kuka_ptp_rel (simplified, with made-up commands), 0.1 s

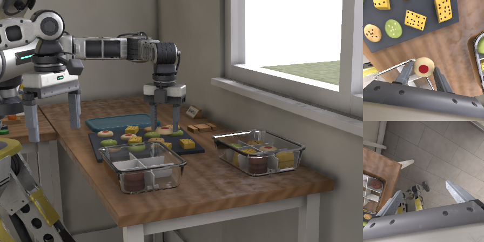R joints 134 76 -119 114 -76 99 -127, 360 -355 1000, 1 0 -100, -28 -96 0, 110. L joints 86 34 -86 96 88 -93 -32, 455 126 892, -3 0 -100, 100 -6 -3, 53. Torso joints 353. Base. Camera 884 -1376 1268, -24 94 -22, 97 24 -3

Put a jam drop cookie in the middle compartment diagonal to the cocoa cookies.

L: PTP_REL {A1 -0.29, A2 -4.34, A3 0.34, A4 -3.51, A5 0.48, A6 -0.35, A7 0.63}
L: GRIP(51.5)
